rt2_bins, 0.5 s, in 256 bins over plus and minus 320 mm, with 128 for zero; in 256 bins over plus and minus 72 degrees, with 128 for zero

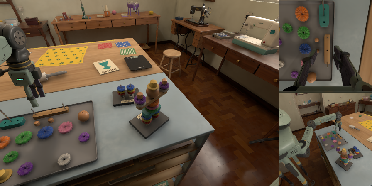R 794 142 967, 2 12 -99, 98 -18 0, 50. Base. Camera 231 -41 1338, 67 -37 -64, -48 -88 0

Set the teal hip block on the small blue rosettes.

0 133 168 114 132 128 128 148 128 128 128
